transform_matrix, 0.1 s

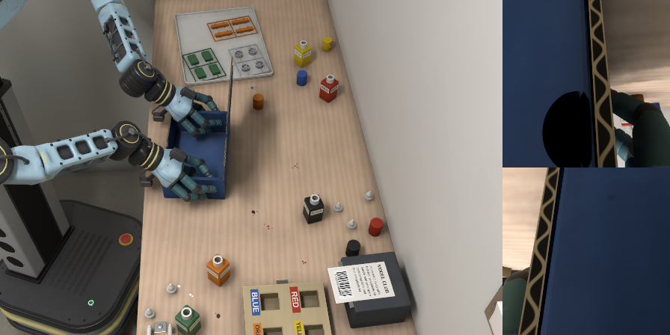R 516 -20 856, 75 19 -63, -29 96 -6, 6, tips 18 -15 131, 19 7 130, -19 6 130, -19 -16 131. L 459 177 854, 72 24 -65, -27 96 5, 9, tips 18 10 130, 19 -15 128, -19 -11 130, -19 11 130. Base. Camera 869 -771 1903, -20 61 -77, 95 31 0
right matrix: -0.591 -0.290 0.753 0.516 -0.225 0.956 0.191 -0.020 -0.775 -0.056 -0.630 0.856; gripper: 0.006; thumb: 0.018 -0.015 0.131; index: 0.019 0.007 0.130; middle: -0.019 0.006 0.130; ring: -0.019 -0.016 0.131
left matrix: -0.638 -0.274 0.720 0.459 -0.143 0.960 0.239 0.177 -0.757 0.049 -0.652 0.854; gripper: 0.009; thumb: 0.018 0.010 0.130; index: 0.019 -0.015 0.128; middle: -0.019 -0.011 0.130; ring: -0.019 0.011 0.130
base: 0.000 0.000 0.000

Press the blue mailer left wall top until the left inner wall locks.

right matrix: -0.562 -0.287 0.776 0.518 -0.212 0.957 0.200 -0.020 -0.800 -0.052 -0.598 0.845; gripper: 0.012; thumb: 0.018 -0.019 0.131; index: 0.019 0.012 0.130; middle: -0.019 0.011 0.130; ring: -0.019 -0.020 0.131
left matrix: -0.587 -0.286 0.757 0.462 -0.131 0.957 0.260 0.179 -0.799 0.053 -0.600 0.842; gripper: 0.015; thumb: 0.018 0.014 0.130; index: 0.019 -0.020 0.128; middle: -0.019 -0.015 0.130; ring: -0.019 0.015 0.130
